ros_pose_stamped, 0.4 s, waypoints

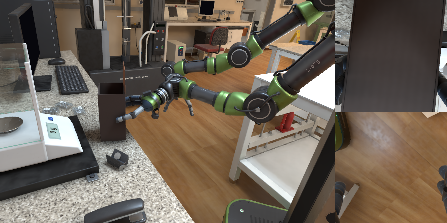R 600 -222 764, 0 0 -100, 100 0 0, 126, tips 0 -75 146, 12 74 147, -12 74 147. L 743 187 932, 86 37 -36, -40 91 -1, 105, tips 0 62 146, 12 -60 148, -12 -60 147. Camera 392 898 1355, 21 -86 -47, -96 -27 8
right_pose: {position: {x: 0.6004, y: -0.2216, z: 0.7645}, orientation: {x: -0.707, y: -0.707, z: 0.001, w: 0.001}}
right_gripper: {position: 0.1261}
right_thumb: {thumb_x: 0.0000, thumb_y: -0.0748, thumb_z: 0.1456}
right_index: {index_x: 0.0115, index_y: 0.0736, index_z: 0.1467}
right_middle: {middle_x: -0.0115, middle_y: 0.0736, middle_z: 0.1467}
left_pose: {position: {x: 0.7426, y: 0.1871, z: 0.9316}, orientation: {x: -0.174, y: 0.806, z: 0.112, w: 0.554}}
left_gripper: {position: 0.1049}
left_thumb: {thumb_x: 0.0000, thumb_y: 0.0617, thumb_z: 0.1456}
left_index: {index_x: 0.0115, index_y: -0.0602, index_z: 0.1476}
left_middle: {middle_x: -0.0115, middle_y: -0.0602, middle_z: 0.1475}

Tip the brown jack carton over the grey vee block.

right_pose: {position: {x: 0.6000, y: -0.2214, z: 0.7648}, orientation: {x: -0.707, y: -0.707, z: 0.000, w: 0.000}}
left_pose: {position: {x: 0.7425, y: 0.1866, z: 0.9290}, orientation: {x: -0.172, y: 0.808, z: 0.113, w: 0.552}}
left_gripper: {position: 0.0901}
left_thumb: {thumb_x: 0.0000, thumb_y: 0.0539, thumb_z: 0.1467}
left_index: {index_x: 0.0115, index_y: -0.0542, index_z: 0.1486}
left_middle: {middle_x: -0.0115, middle_y: -0.0541, middle_z: 0.1485}
